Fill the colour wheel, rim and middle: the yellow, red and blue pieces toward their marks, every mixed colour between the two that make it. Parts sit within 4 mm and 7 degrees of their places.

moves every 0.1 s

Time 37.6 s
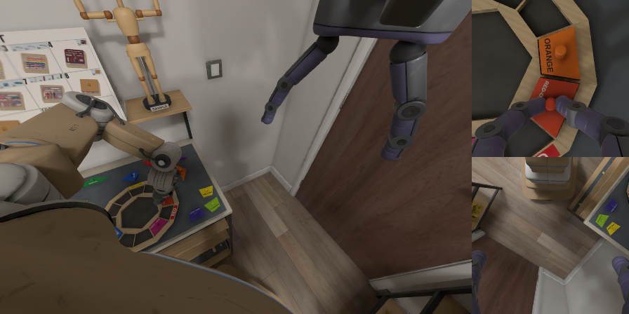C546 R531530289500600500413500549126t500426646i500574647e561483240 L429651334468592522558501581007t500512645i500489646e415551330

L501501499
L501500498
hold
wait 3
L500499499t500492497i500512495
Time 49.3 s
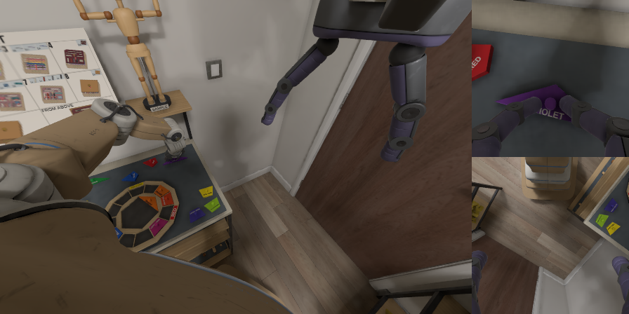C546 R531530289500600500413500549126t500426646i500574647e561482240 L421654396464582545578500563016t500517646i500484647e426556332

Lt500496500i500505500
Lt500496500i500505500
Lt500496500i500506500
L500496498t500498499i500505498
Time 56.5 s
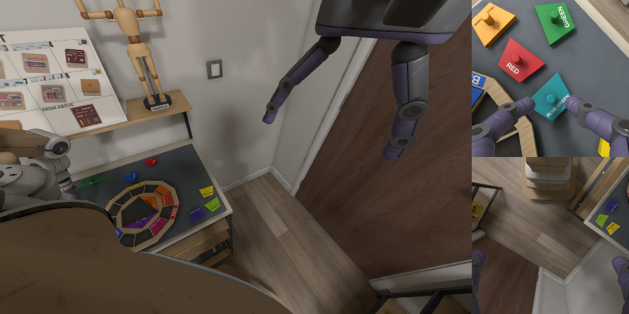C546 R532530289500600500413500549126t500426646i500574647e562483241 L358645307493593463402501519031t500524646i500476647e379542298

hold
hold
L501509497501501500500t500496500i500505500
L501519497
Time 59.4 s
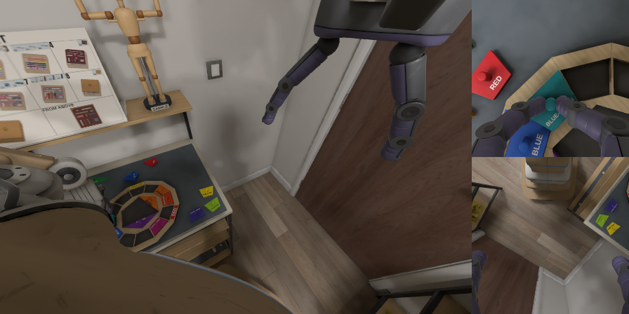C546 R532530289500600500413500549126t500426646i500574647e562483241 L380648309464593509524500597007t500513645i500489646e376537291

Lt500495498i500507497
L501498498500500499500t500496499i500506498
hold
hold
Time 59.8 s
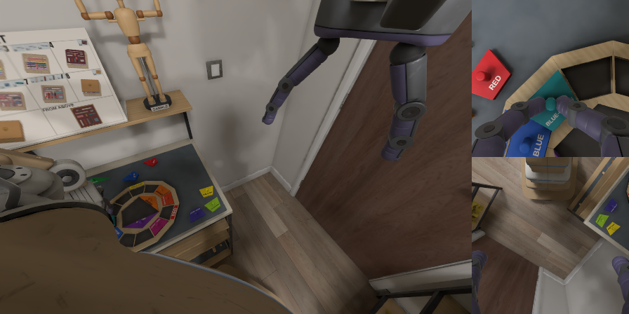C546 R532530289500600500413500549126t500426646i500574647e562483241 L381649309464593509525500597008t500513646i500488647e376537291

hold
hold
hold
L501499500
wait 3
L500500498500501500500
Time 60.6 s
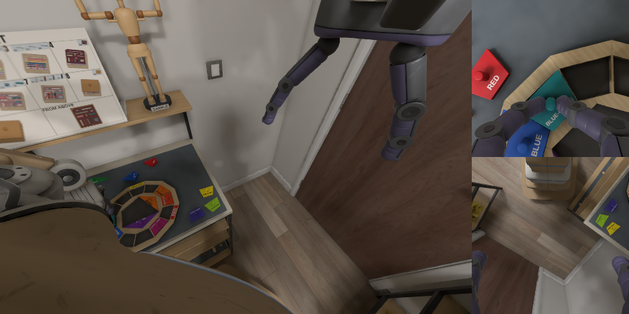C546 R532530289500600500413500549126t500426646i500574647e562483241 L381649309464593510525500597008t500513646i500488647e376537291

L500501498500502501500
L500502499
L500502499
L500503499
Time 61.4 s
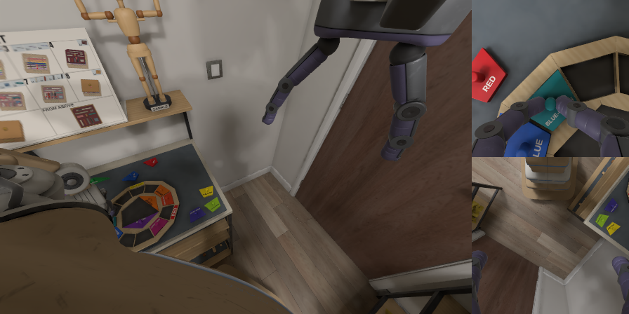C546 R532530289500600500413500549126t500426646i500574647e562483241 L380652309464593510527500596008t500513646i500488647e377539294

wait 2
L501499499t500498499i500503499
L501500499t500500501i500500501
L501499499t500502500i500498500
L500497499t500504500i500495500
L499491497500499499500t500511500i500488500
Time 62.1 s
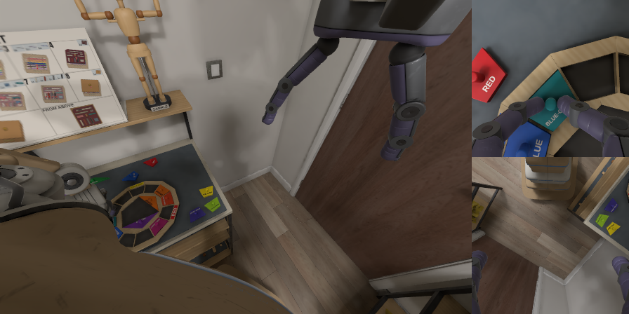C546 R532530289500600500413500549126t500426646i500574647e562483241 L380652309464593510527500596015t500517646i500485647e377539294

L496482494500497498500t500509500
L489477485501490494500t500505500i500493500
L482477476501483490500e489474451
L477485469501479488500e492478448
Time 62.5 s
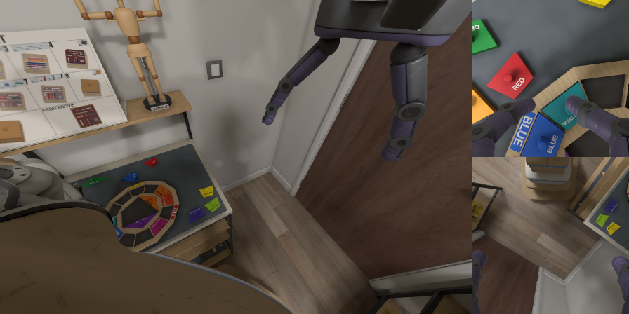C546 R532530289500600500413500549126t500426646i500574647e562483241 L375643302473596505508497600031t500524646i500476647e373530279

L476495469500478487500
L481501475499482490500
L486503482499487493500
L492504489499492496500
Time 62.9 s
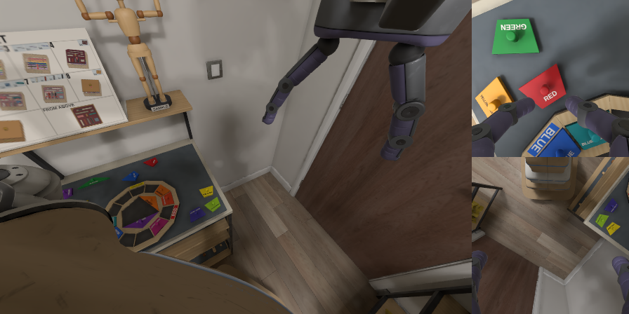C546 R532530289500600500413500549126t500426646i500574647e562483241 L367645292485599498484499599031t500524646i500476647e372526268

L496504493500495498500
hold
hold
hold
L500499499
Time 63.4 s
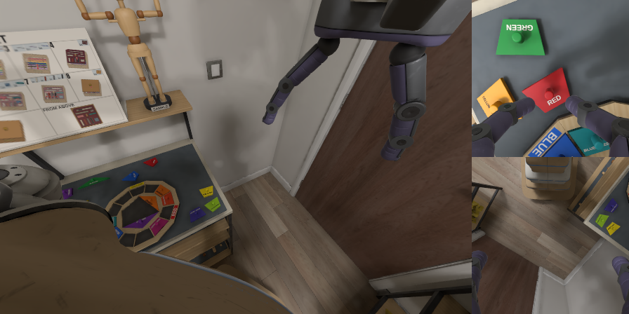C546 R532530289500600500413500549126t500426646i500574647e562483241 L367646291486599498481499598031t500524646i500476647e372526267

L500501499t500495500i500505500
L501508498499500500500
L501515497t500495500i500505500
L501516498t500495500i500505500
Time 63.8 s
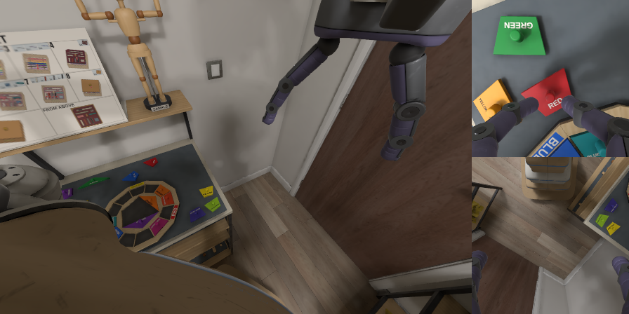C546 R532530289500600500413500549126t500426646i500574647e562483241 L367650291487599497481501598022t500519646i500481647e371529270

L501512499t500495500i500505500
L501507499t500495500i500505500
L500503498t500495500i500506500
L500501498t500495500i500506500
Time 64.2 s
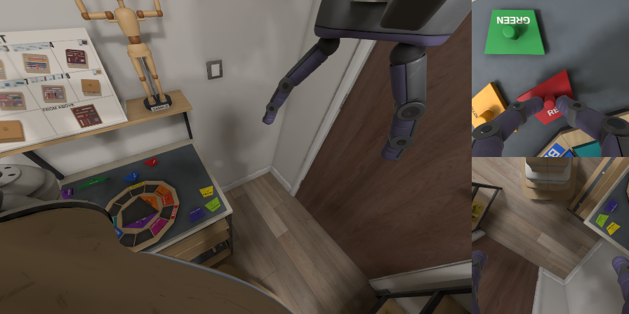C546 R532530289500600500413500549126t500426646i500574647e562483241 L367654291486599497481500598010t500513646i500486647e371532273

Lt500499499i500502499
Lt500495498i500507497
L501497499t500491496i500513494
L503488500500499500500t500489495i500516493
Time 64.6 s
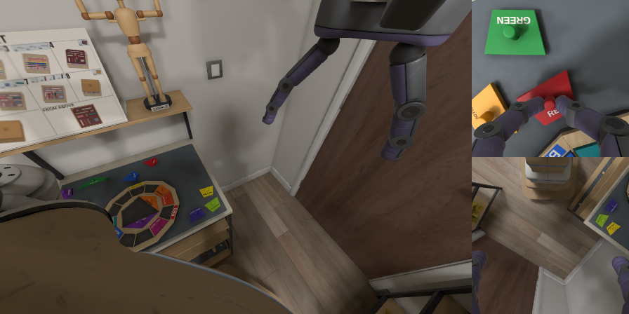C546 R532530289500600500413500549126t500426646i500574647e562483241 L367654291486599497481500598008t500512646i500488647e371532273

L505477501500495500500e500490488
L513470505500486500500t500490496i500517493
L522469510500477500500
L529477514500469500500
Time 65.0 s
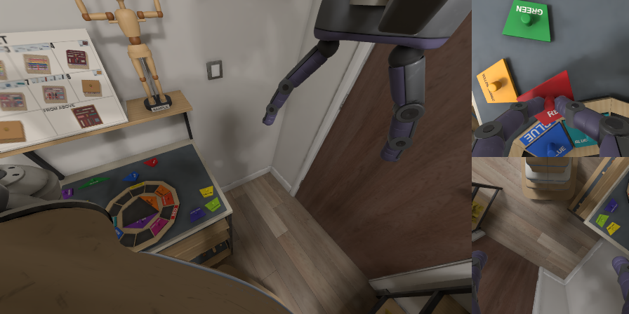C546 R532531289500600500413500550126t500426646i500574647e562483241 L372643294487599495462500593007t500511646i500488647e372527269

L532489515499466500500
L534496516499464500500
L534498516500463500500
L536498516500462500500e503515524
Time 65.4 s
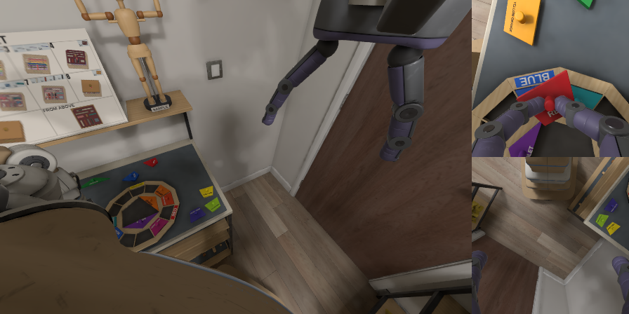C546 R532531289500600500413500549126t500426646i500574647e561483241 L386641300492599489421500561007t500512646i500488647e372531278

L537498516500461500500e504516524
L537499517500460500500e505514524
L537499517500460499500e507512524
L538499517500459499500e508511523
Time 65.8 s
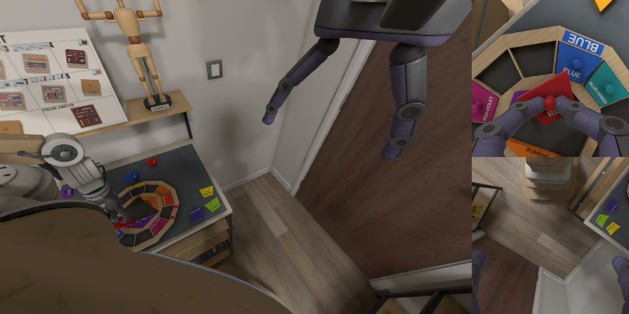C546 R532530289500600500413500549126t500426646i500574647e562483241 L402641308499599486400500508007t500512646i500488647e374536288

L538498517500459500500
L537498516500460500500
L537499516500460499500
L537501516500460499500
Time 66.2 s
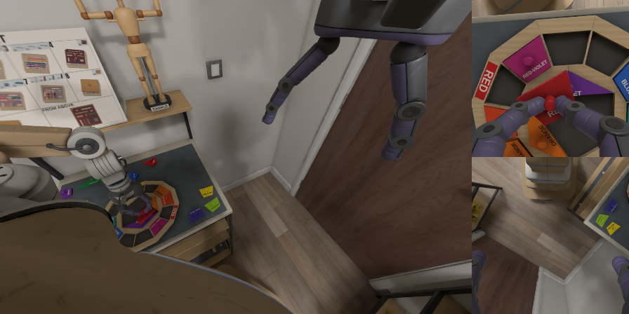C546 R532530289500600500413500549126t500426646i500574647e562483241 L419641315507599488414500449007t500512646i500488647e379540298

L535504515500462500500
L528510511500470500500
L519515507501479500500
L510514503501488500500
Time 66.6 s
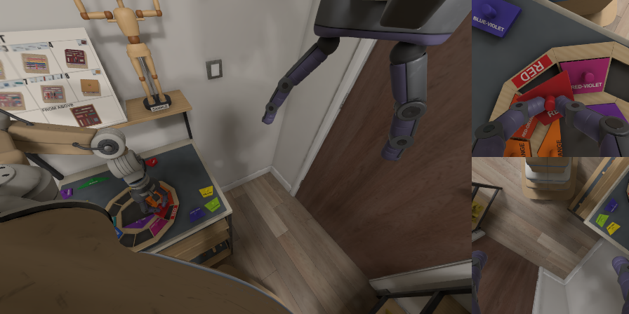C546 R531530289500600500413500549126t500426646i500574647e561483241 L431645320511599492444500417007t500512646i500488647e384544306

L504510501501495499500
hold
hold
hold
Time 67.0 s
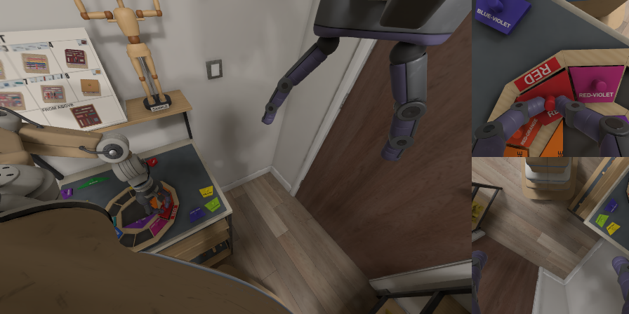C546 R531530289500600500413500549126t500426646i500574647e561483241 L432648321513599493448501414007t500512646i500488647e385545307

hold
L501500499500499500500
L501502498500497501500
L501503498
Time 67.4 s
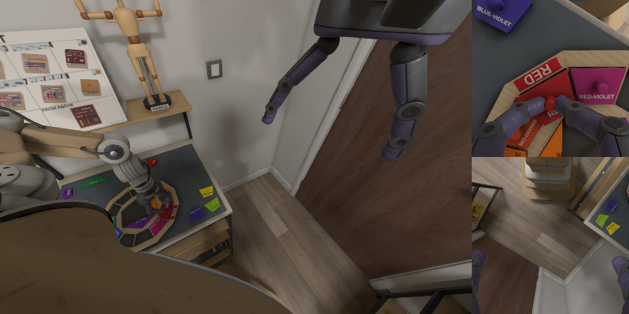C546 R531530289500600500413500549126t500426646i500574647e561483241 L432649321512599494450500413007t500512646i500488647e385545308

L501503498
L501503498
L500503499
L500502499
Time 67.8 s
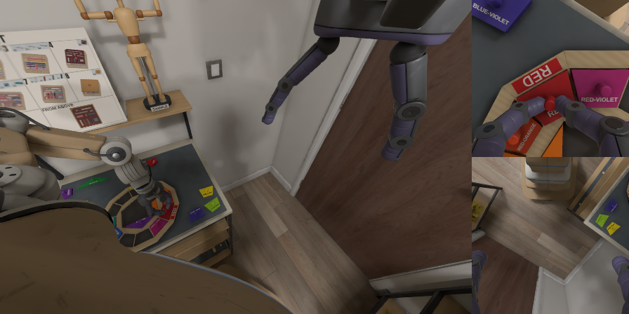C546 R531530289500600500413500549126t500426646i500574647e561483241 L432651321512599493450500413007t500512646i500488647e386546309

L500501499
hold
L501499498
L501499498
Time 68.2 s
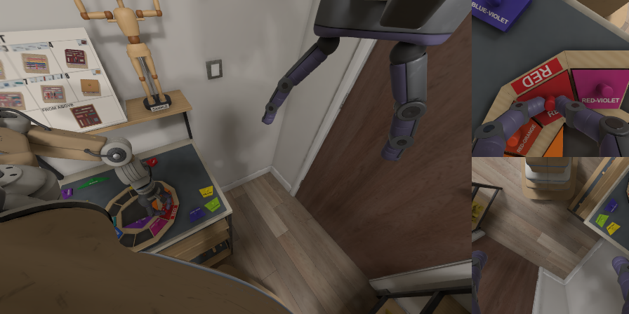C546 R531530289500600500413500549126t500426646i500574647e561483241 L432652321512599494450500413007t500512646i500488647e386546309

hold
hold
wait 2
L500498498
hold
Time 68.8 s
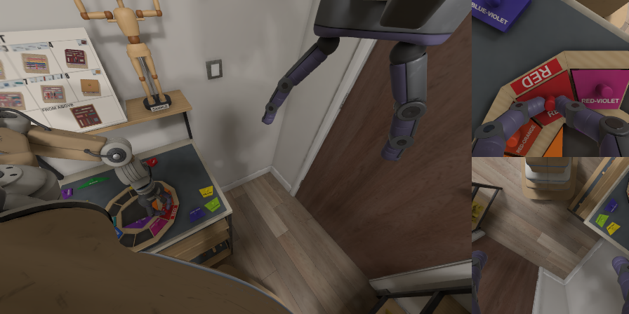C546 R531530289500600500413500549126t500426646i500574647e561483241 L432652321512599494450500413007t500512646i500488647e386546309

hold
hold
L500499499t500494498i500508497
Lt500501500i500501500
Lt500502500i500498500
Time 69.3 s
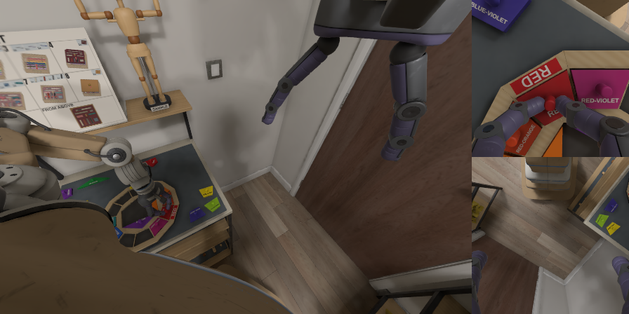C546 R531530289500600500413500549126t500426646i500574647e561483241 L432652321512599494450500413009t500513646i500487647e386546309

L501497498t500504500i500496500
L503489498499501499500t500510500i500490500
L508480499499502498500t500510500i500489500
L522476499497504496500i500493500
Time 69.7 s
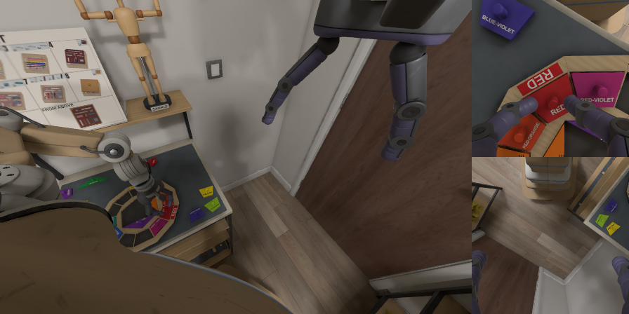C546 R531530289500600500413500549126t500426646i500574647e561483241 L435647321514599492449500414029t500523646i500478647e385545308

L536479498494506494500
L547487499493509491500
L550496500493510490500e526507527
L542502499494508492500
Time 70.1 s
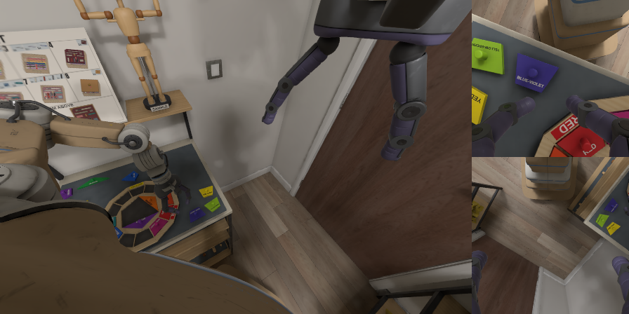C546 R531530289500600500413500550126t500426646i500574647e561483241 L454643320524595480438499422031t500524646i500476647e393547316

L532504498496506493500
L518505497498503495500
L509505498
L504503499500501499500
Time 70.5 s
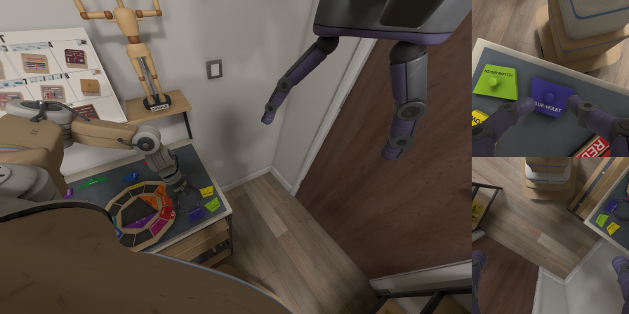C546 R531530289500600500413500549126t500426646i500574647e561482240 L461645320528593476435500424031t500524646i500476647e399550321

hold
L500499499500500500500
hold
L500500498t500495500i500506500
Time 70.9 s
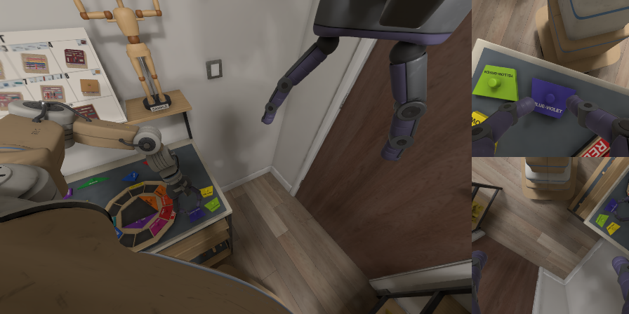C546 R531530289500600500413500549126t500426646i500574647e561483240 L461646320528593475434500425031t500524646i500476647e399550321

L501508498
L502516498t500495500i500506500
L502517499t500495500i500506500
L501513499t500495500i500506500
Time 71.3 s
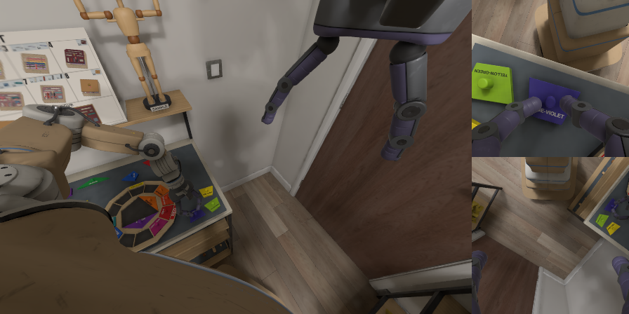C546 R531530289500600500413500549126t500426646i500574647e561483240 L462652320528593475434500425016t500517646i500484647e401553322

L501507498t500495500i500506500
L501503498t500495500i500506500
L500500499500499500500t500495500i500506500
L500499499t500497499i500506498
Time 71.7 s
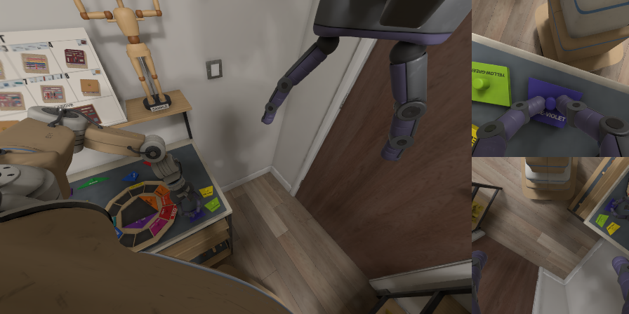C546 R531530289500600500413500549126t500426646i500574647e561483241 L462654320529593475435500424009t500513647i500488648e402554322

Lt500494496i500512494
L500498499t500490494i500517491
L499488498t500489495
L496477496501502500500t500488496
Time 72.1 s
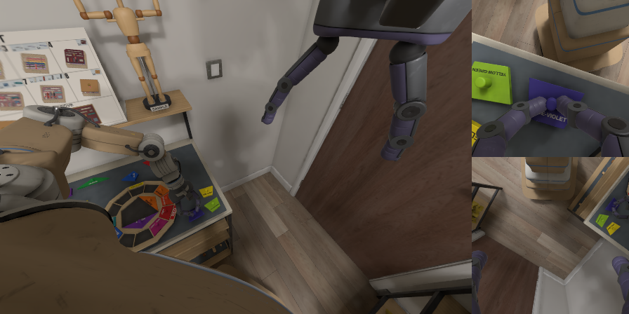C546 R531530289500600499413500549126t500426646i500574647e561483240 L462651319529593475435500424007t500513645i500490646e401553322

L486469492501505500500
L474468488500507500500
L463477483499510500500
L454490478499513500500
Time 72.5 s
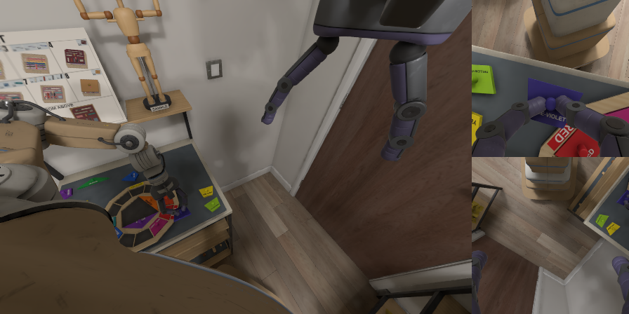C546 R531530289500600500413500549126t500426646i500574647e561483241 L449641314526593473426501433007t500512646i500489647e391547315

L448496476499515500500
L444498474500516500500
L445499474500516501500
L444499474500517501500
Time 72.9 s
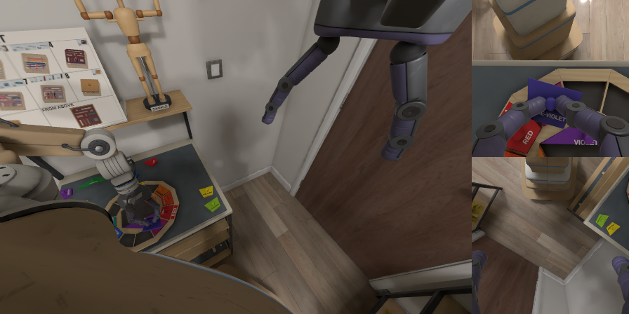C546 R531530289500600500413500549126t500426646i500574647e562483241 L425640304519593467412501452007t500512646i500489647e381542301

L446500475500516501500
L451503476499514501500e489494478
L462510481499511501500
L475516488500508500500
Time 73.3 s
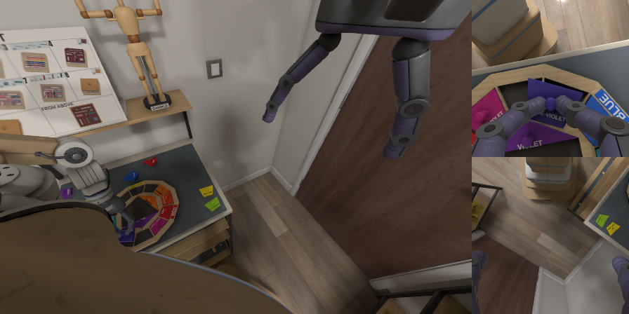C546 R532529289500600500413500549126t500426646i500574647e562483241 L406643296512592464405500469007t500512646i500489647e376538292

L487515494
L495511497
L499505498
hold
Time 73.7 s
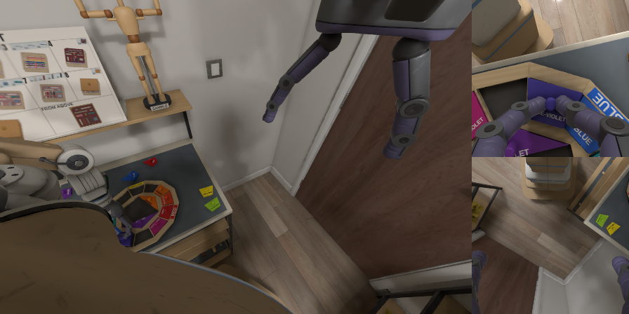C546 R532530289500600500413500550126t500426646i500574647e562483241 L403648295511592464404500471007t500512646i500489647e377539294

hold
L502500499500502501500
L502502499500503501500
L502503499500502501500
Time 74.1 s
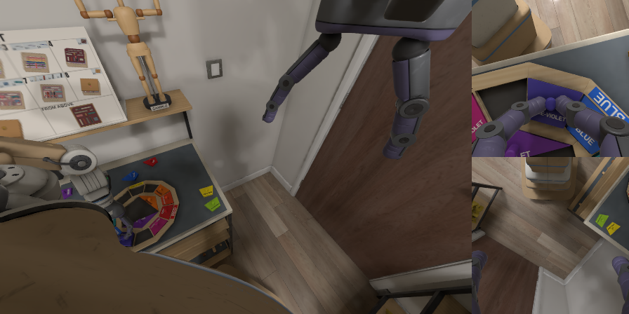C546 R532530289500600500413500549126t500426646i500574647e562483241 L404649295510593463404499473007t500512646i500489647e377539295

L501503499
L500503498
L500503498
L500503499
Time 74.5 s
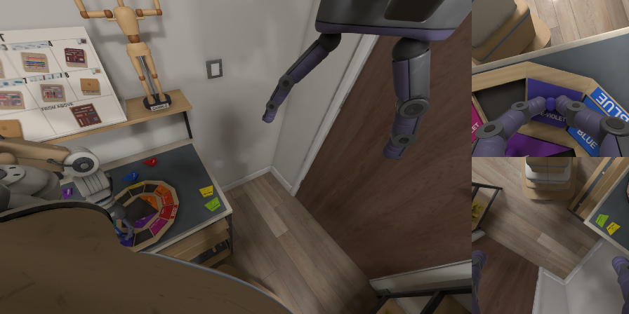C546 R532530289500600500413500549126t500426646i500574647e562483241 L404651295509593463404499474007t500512646i500489647e378540296

L501502499
L501500499
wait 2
Lt500495498i500508497
L501500499t500501500i500501500
L501499499t500502500i500498500
L500497498t500504500i500496500
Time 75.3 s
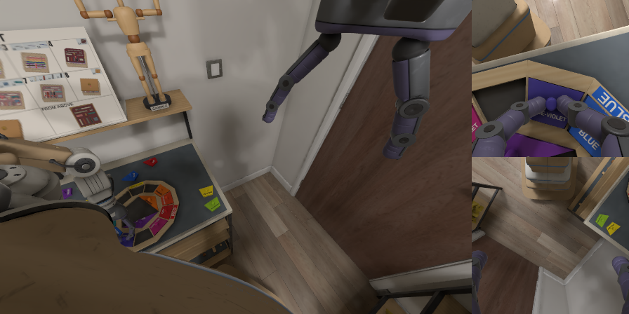C546 R532530289500600500413500549126t500426646i500574647e562483241 L404651295509593463404499474010t500515646i500488647e378541297

L497488496501502500500t500510500i500489500
L491478492503504500500t500510500i500489500
L478476482506509499500t500506500i500492500
L465480472509515499500e485477448
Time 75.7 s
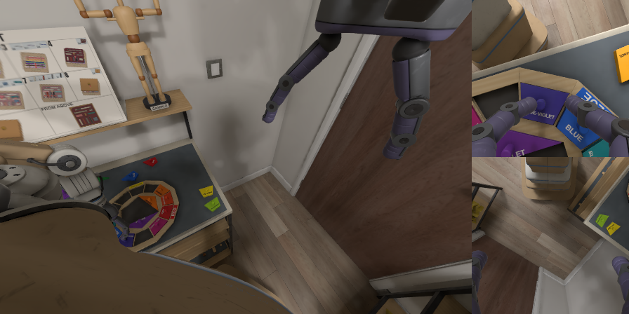C546 R532530289500600499413500549126t500426646i500574647e562483240 L399645291507594467402501481030t500524646i500477647e374535287

L456488465511520500500i500499500
L453496463512522500500
L458500468510519501500
L470503477508514502500e501492467
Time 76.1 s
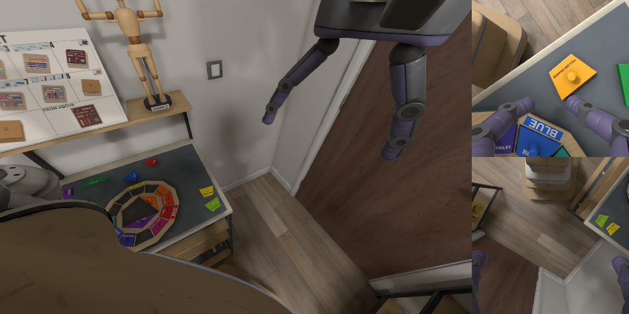C546 R532530289500600500413500549126t500426646i500574647e562483242 L380643279500598482400502510032t500525646i500476647e372526266

L482505485505509501500
L491506492502505501500
L497503496
hold
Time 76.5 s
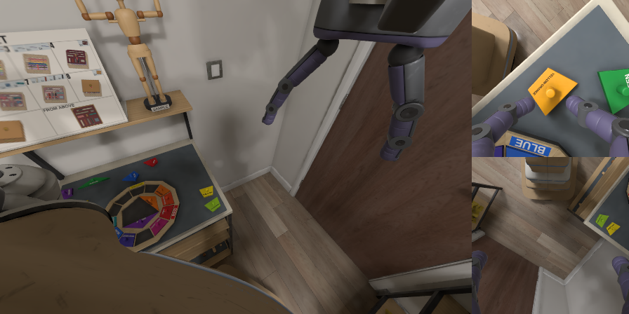C546 R532531289500600500413500549126t500426646i500574647e562483241 L374646275497599486402500519032t500525646i500476647e372527260

hold
hold
L500508498t500494500i500505500
L500517497501500499500
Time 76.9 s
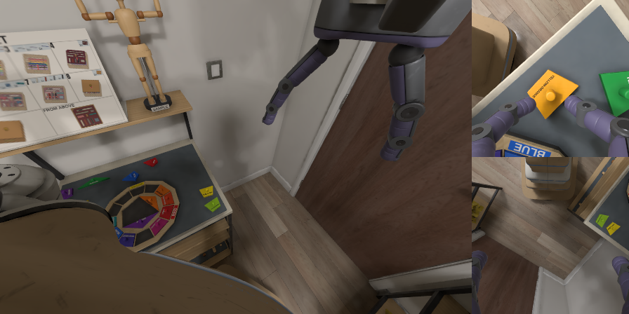C546 R532531289500600500413500549126t500426646i500574647e562483241 L374649274497599486402500519026t500521646i500479647e371528261

L500517498t500494500i500506500
L500512499t500494500i500506500
L501508499t500495500i500506500
L501503499t500494500i500506500
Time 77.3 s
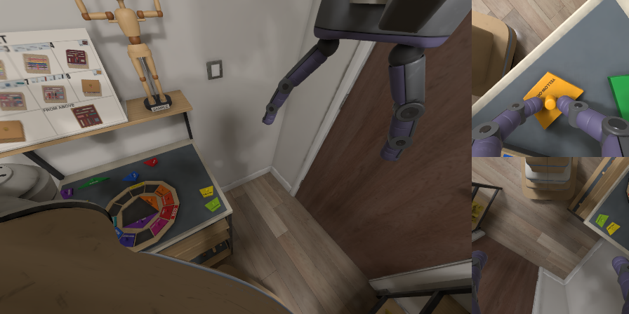C546 R532531289500600500413500549126t500426646i500574647e562483241 L374654274498599487402501519012t500514646i500485647e371533263

Lt500494500i500506500
Lt500497500i500503500
Lt500496498i500507497
L501498499t500492496i500513494
L501488501500501500500t500489494i500517491
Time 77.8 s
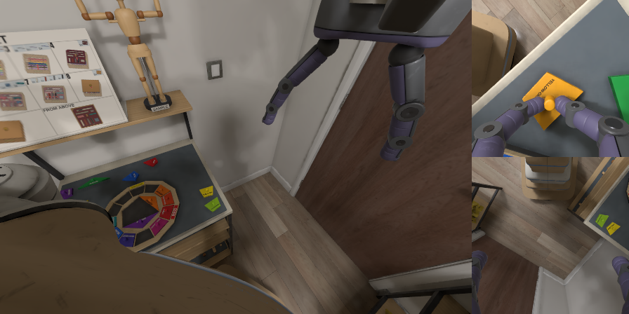C546 R532531289500600500413500549126t500426646i500574647e562483241 L374654274498599487402501519007t500512646i500488647e371533263

L503477504500502500500i500516493
L508469514500504500500t500489495i500517493e503481500
L513467527500506500500e503483509
L517478540500509500500e501496524
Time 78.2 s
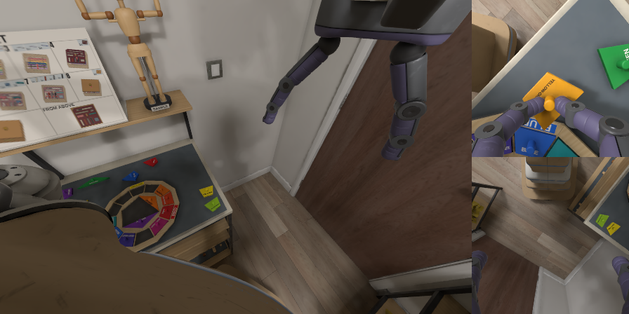C546 R532530289500600500413500550126t500426646i500574647e562483242 L378641283497599487403500526007t500511646i500488647e372525264

L521491550500512500500e500509538
L523497557500514500500e502517546
L525498558500514500500e505520547
L526499559500514500500e509523548
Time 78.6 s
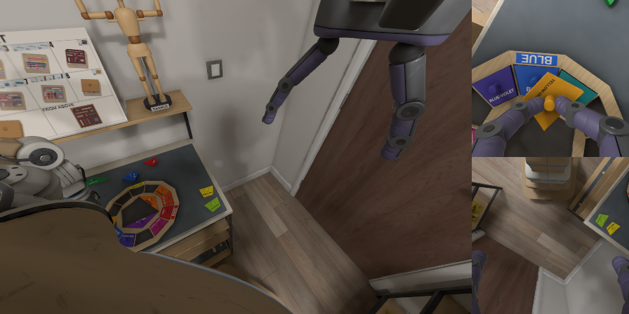C546 R532530289500600500413500549126t500426646i500574647e562483241 L388640308495599488411501545007t500511646i500488647e373530281

L526499558500514500500
L525498558500514501500
L525498558501514501500
L524500556501514500500
